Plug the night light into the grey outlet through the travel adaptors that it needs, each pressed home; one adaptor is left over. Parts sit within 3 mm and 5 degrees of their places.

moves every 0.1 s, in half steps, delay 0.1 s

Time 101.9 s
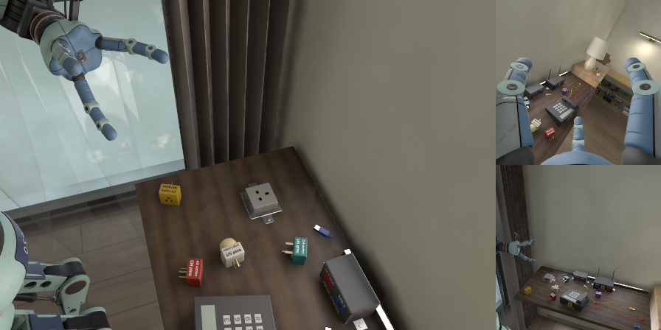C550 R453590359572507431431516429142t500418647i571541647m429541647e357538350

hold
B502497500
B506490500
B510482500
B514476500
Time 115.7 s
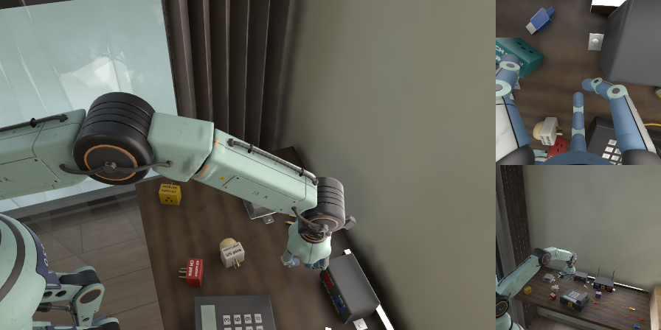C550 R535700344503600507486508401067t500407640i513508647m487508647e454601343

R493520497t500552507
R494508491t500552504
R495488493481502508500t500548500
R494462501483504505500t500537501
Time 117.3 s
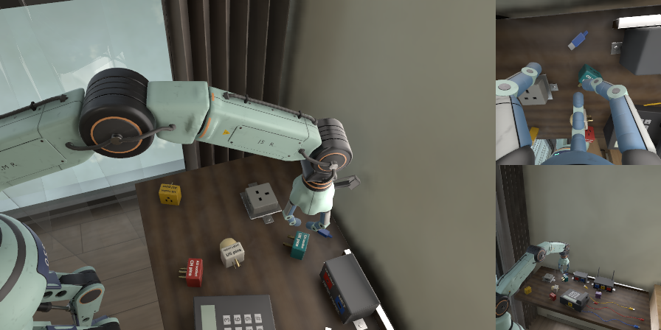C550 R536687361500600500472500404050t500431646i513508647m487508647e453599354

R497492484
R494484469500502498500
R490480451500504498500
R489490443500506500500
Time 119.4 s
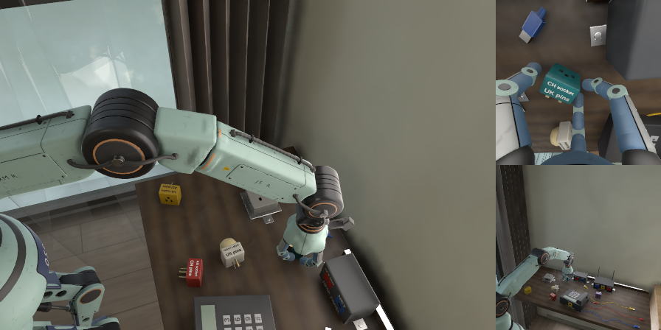C550 R533703347500600500467500406050t500431646i513508647m487508647e455603347

hold
hold
Rt500514500i495498500m505498500
hold
Rt500512500i495497500m505497500
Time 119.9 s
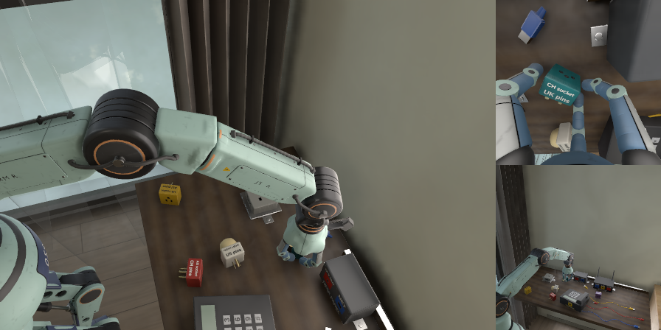C550 R533704347500600500467500406043t500438647i512507647m488507647e455603347

Rt500507500i495497500m505497500
Rt500501500i495497500m505497500
Rt500504500i497498498m503498498
Rt500508500i493495495m507495495
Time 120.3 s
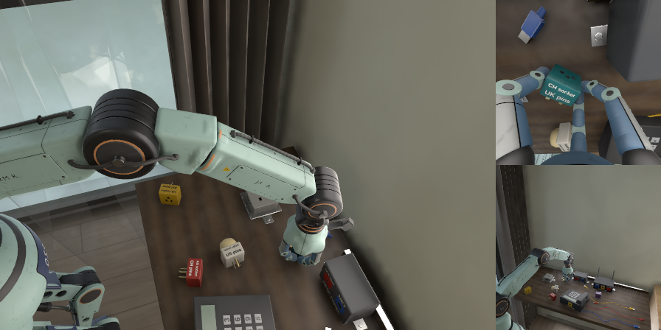C550 R533704347500600500467500406033t500444646i507505648m493505648e455603347

Rt500513500i490493492m510493492
Rt500513499i490493492m511493492
Rt500513499i490492493m511493493
Rt500513499
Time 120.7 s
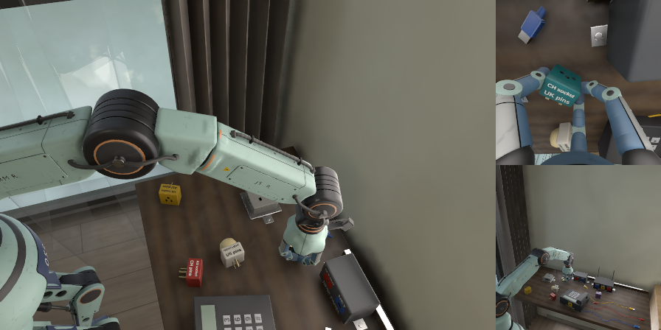C550 R533704347500600500467500406031t500445647i506505646m494505646e455603347

Ri489492493
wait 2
R498484502
R495468507500500498500
R487460517498496488500
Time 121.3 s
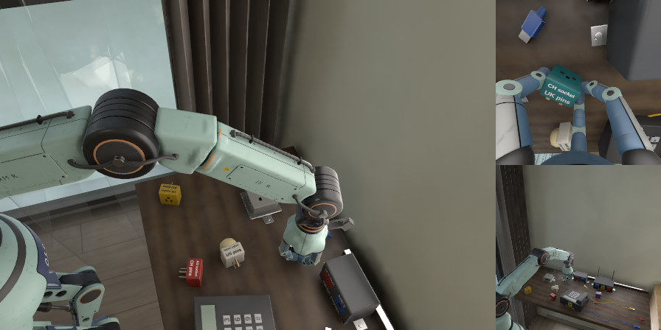C550 R533702347500600500467500406030t500446646i506505646m494505646e455602347

R482460524496490478500
R479466527497486472500
R479476527498486468500
R480482524497486466500
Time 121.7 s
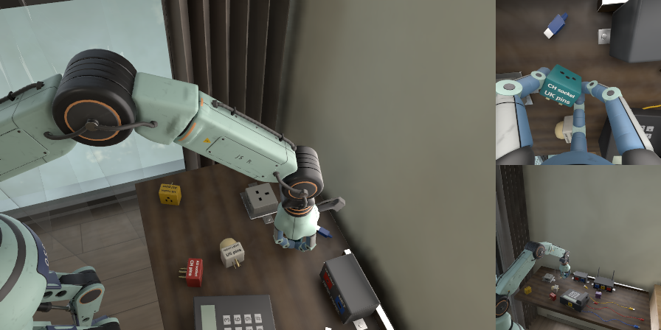C550 R531694352514599499473503404030t500446646i506505646m494505646e447587351

R480484524496484468500
R482488524498484468500
R482490524499486465500
R482492522497486466500
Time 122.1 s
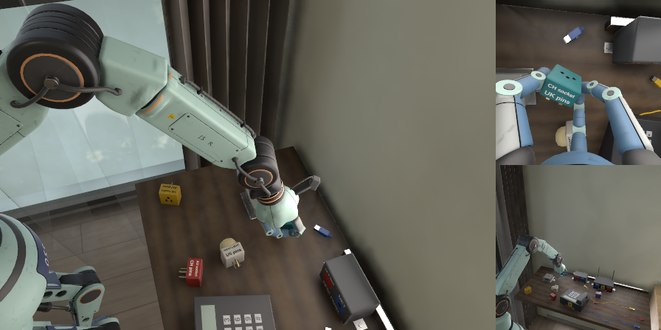C550 R527691358539592500486506401030t500446646i506505646m494505646e438574354

R484492524500484467500
R485494525500484467500
R485494525499484465500
R484494524499486465500
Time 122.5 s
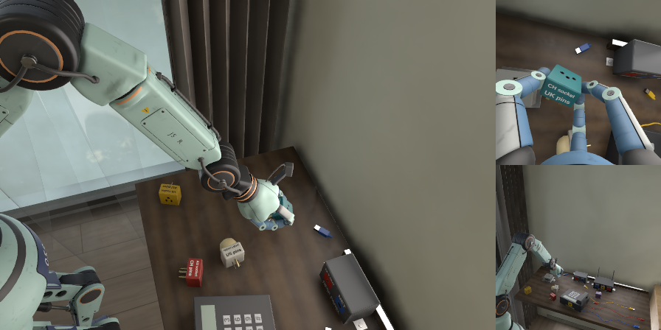C550 R524689363560580505500507400030t500446646i506505646m494505646e433569356

R484496524501486465500
R484498524503484465500
R485498525504484467500
R487500525504486467500
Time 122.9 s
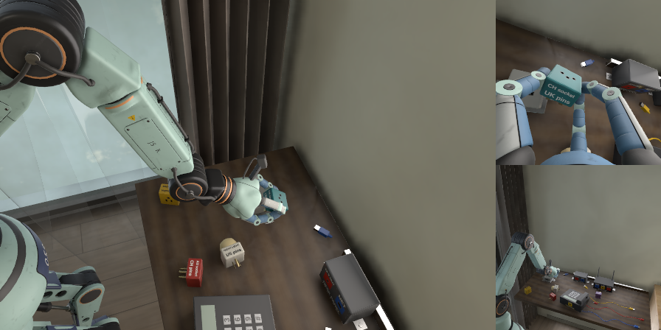C550 R521687369578561514513506401030t500446646i506505646m494505646e434570358

R487502525503488465500
R487502525505488464500
R487504525505488464500
R488506523507488464500
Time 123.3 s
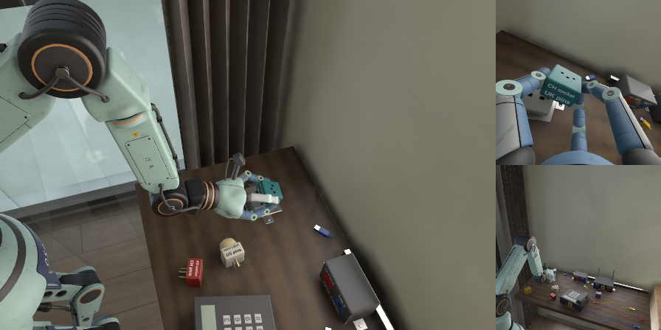C550 R517686375589539523524504403030t500446646i506505646m494505646e440577361

R488508521507488464500
R491510518508490468500
R494512513507494472500
R497512507504496479500
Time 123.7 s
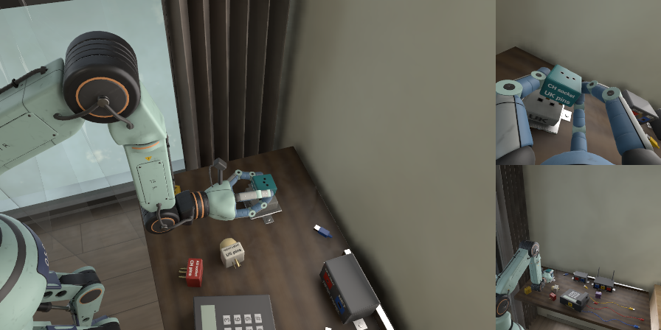C550 R515687380594514532532502405030t500446646i506505646m494505646e448592363

R498510502503498485500
R500504500502498491500
hold
hold
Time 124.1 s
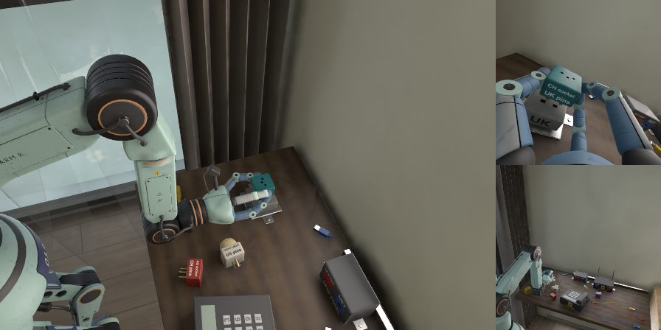C550 R514689381594502534534500406030t500446646i506505646m494505646e451600363

Rt500517498i484490489m515490489
R503504504t500532494i471482474m529482474
R504506507t500547484i460476452m539476452
R502506510502502500500t500549483i460475449m540475449
R502506508t500549483i460475449m540475449
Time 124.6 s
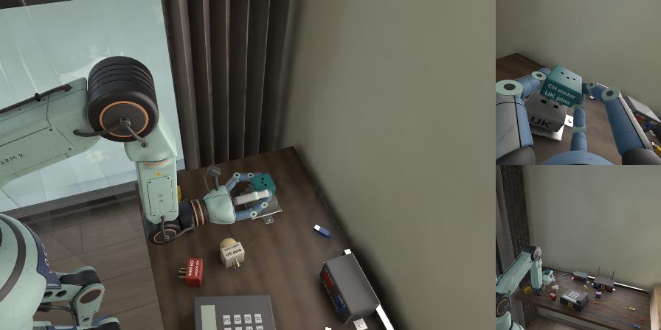C550 R515690382594502535535500406028t500447646i505505645m495505645e451601364

R501508504i460474449
R500510500
R500512500
R500512500
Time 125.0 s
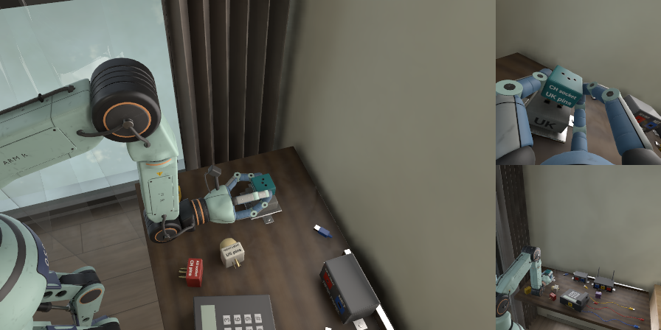C550 R515692383594502534534501406028t500449646i505506645m495506645e452603365

R500512500
R500512500
R502512500
R500512500
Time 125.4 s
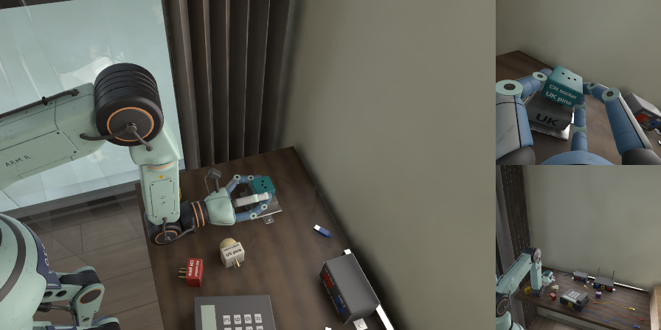C550 R515694383594501534534501406028t500449646i505506645m496506645e452606366

R500506500
hold
hold
Rt500513499i478484480m521484481
Rt500477498i507501501m492501501
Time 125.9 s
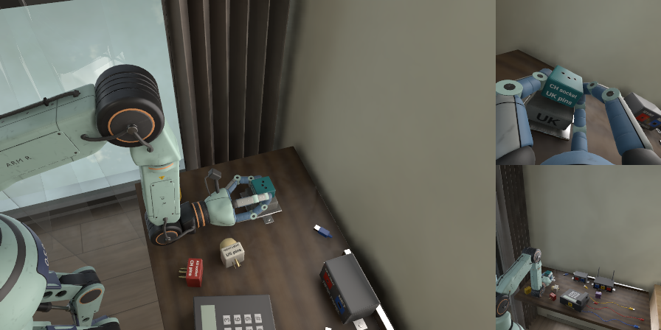C550 R515694383594501534534501406028t500449646i505506645m496506645e453606366

Rt500472496
Rt500470493i505503501m491503502
Rt500487498i503502501m489503503
R498500500t500505503m488502504
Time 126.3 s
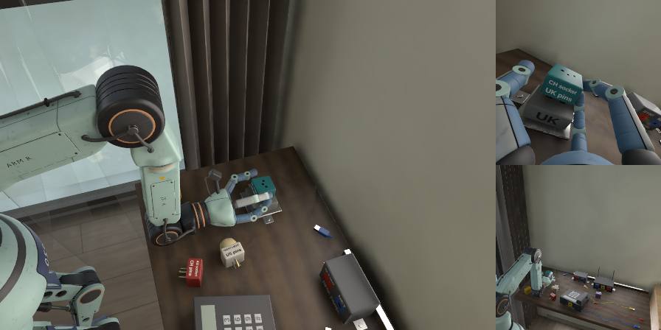C550 R515695383594501534534501406054t500419641i511506646m490508646e453606365

Rt500513505m488500503
Rt500512503m492497502
Rm498494500
Rt500503501m504491498
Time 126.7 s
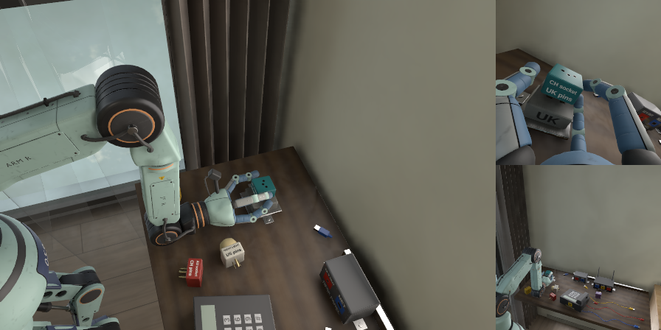C550 R515694383594501534534501406053t500430646i512507647m483510649e453606365

Rm505491498
hold
R498500500m502493498
R487494494500500502500
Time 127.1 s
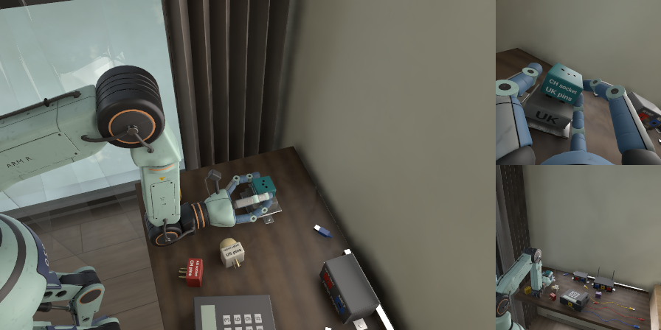C550 R515695383594502534534501406048t500432647i512507647m487507648e453606365

R473488487499500504500
R457480480m501495499
R450476475m501495499
R464478483502500498500
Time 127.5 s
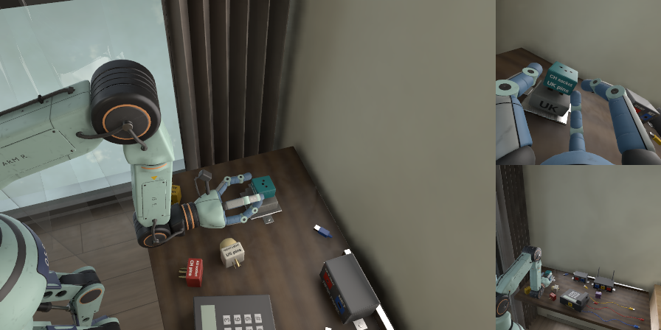C550 R508692379594504534534501406047t500432647i512507647m487501647e452603364

R482480493t500499500
R494488499502500498500
hold
hold
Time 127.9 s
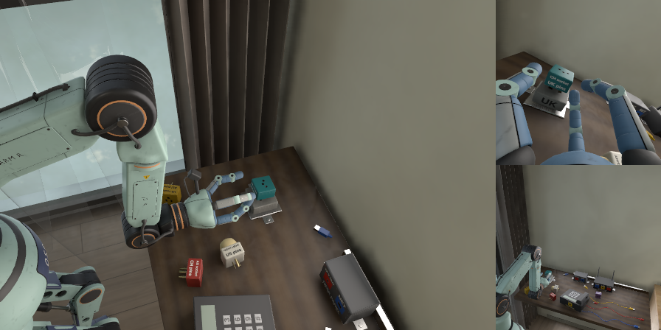C550 R504688378594502534534501406047t500432647i512507647m488499646e451600363

R500498500497500505500t500511500i505503500m495511500
R500494500494500511500t500521500m495511501
R503490504490500520500
R505488505485502529500t500514500
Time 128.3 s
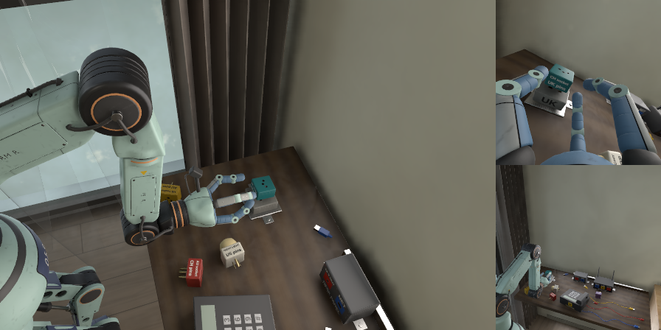C550 R504688378594509534534500406043t500446647i515509646m485508646e450596363

R506486509484502534500t500512500
R506486511482502534500t500512500
R508488511482502534500t500512500
R508488511485502536500t500512500
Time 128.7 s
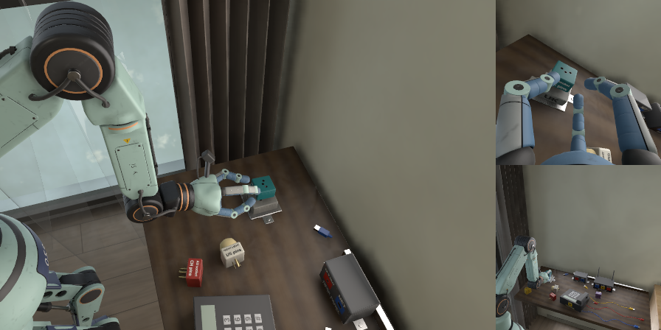C550 R506685380589535530533496406035t500461647i517510647m483510647e440579363

R509490513485502536500t500512500
R511490512485502536500t500513500
R511492514487502537500t500504499i495497498m505497498
R511492514487500537500t500515493i480488488m520488488
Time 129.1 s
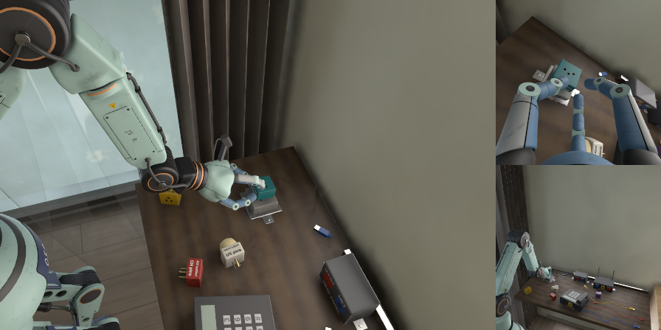C550 R508684382577560523533494406026t500476647i517510647m483510647e429566362

R511494512487500537500t500504498i496498498m505497498
R511494512487502537500t500514495i487493493m513493492
R511496512487502537500t500497504i510507506m490507505
R513498514489502537500t500500501i500500501m500501500
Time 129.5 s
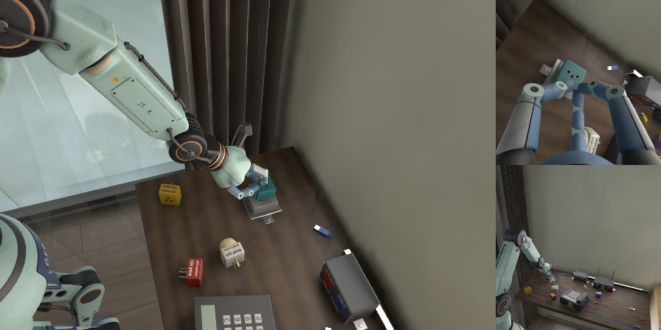C550 R510683385558580515533494406002t500487643i506503641m494503641e424562362

R513500514489502539500t500494504i510506505m490507505
R511500512491502538500
R511502512491502536500
R510504510491500536500
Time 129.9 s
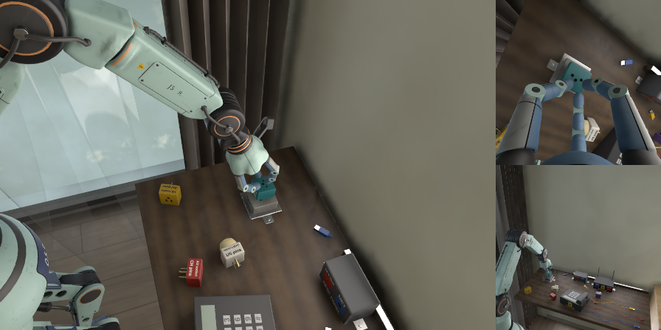C550 R512683387533594508533496406019t500482646i515508646m485509646e428565364

R510508508492500532500i501501500m499500500
R509508506495502527500
R505508505496500521500
R502506502497500515500
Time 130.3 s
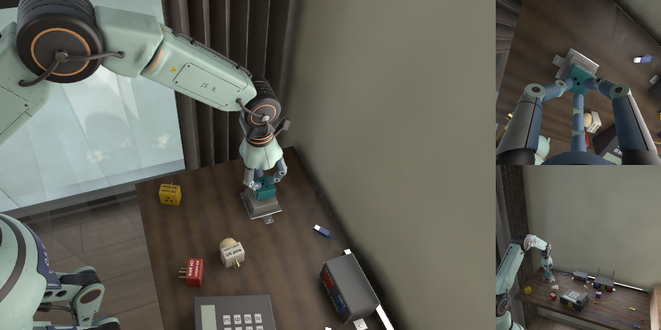C550 R514685389510599502533499406022t500481647i516509647m484509646e436575366

hold
R500502498500500502500
hold
R500500500
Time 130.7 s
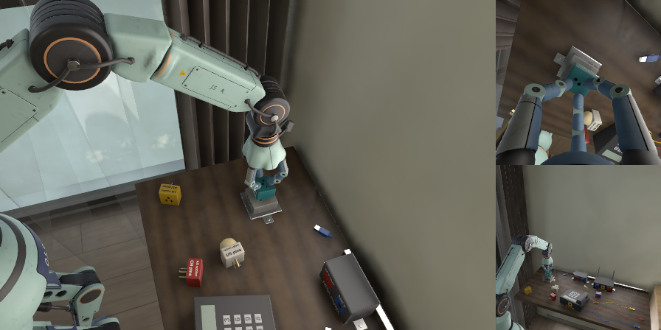C550 R514686389505600502533500406022t500481647i516509647m484509646e438578367

hold
R500504502
R500510502
R500512502
R500510500
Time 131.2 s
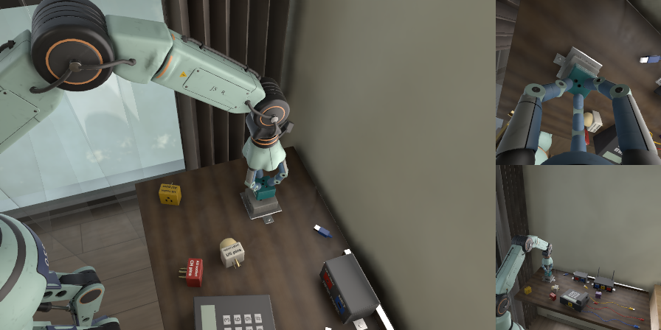C550 R514687389505600502533500406021t500481647i517509647m484509646e438579367

R500512500
R500516500m499501501
R500518500m498502502
R500520500
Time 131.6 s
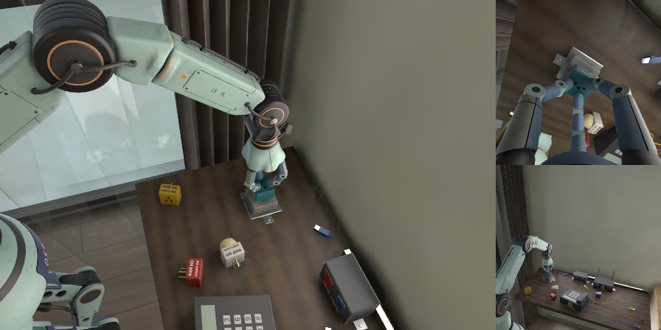C550 R514688389506600502533500406020t500482647i516510646m485508645e439579367

R502522500t500499500
R502524502m498502502
R502526502i502500501
R500528500m498503503
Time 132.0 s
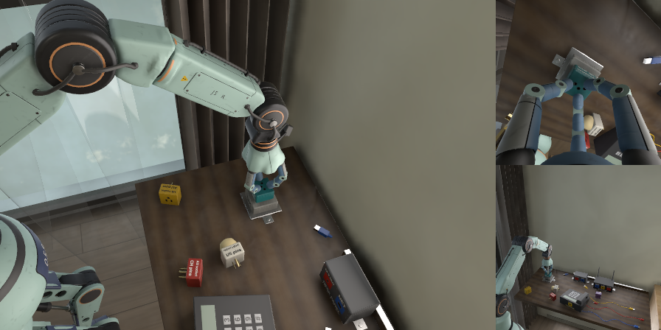C550 R514689389506600502533500406020t500482646i516510646m485508645e439580367

R500532500t500499501
R500530500i502500501m497503503
R500534500m496503504
R500540502t500497502
